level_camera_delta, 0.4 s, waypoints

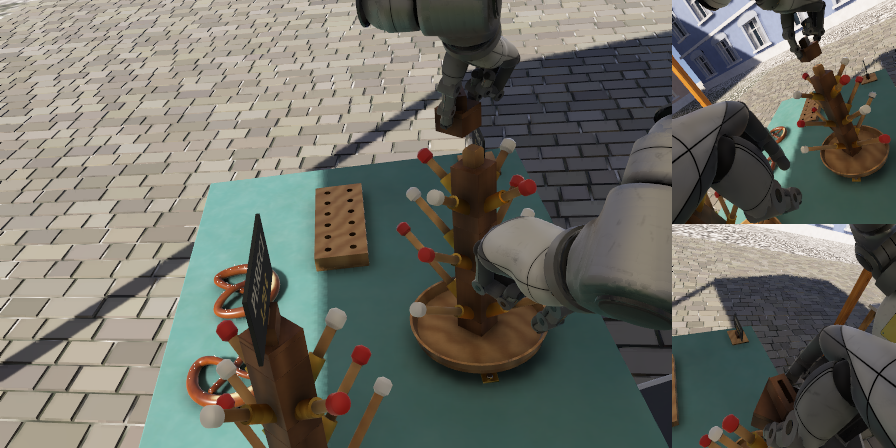R 116 388 843, -25 94 24, 70 0 71, 25, tips 14 20 134, 16 74 136, 7 49 68, -11 46 60. L 128 450 513, 0 96 30, 50 25 -83, 12, tips 15 -31 134, 16 -71 136, 7 -47 80, -11 -44 71. Base. Camera 772, -7 54 84, 99 13 0

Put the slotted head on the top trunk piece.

R514508466500499499485t502522496i503479494m500499500r500500500 L500500500500500500501t500500500i500500500m500500500r500500500 B500501500
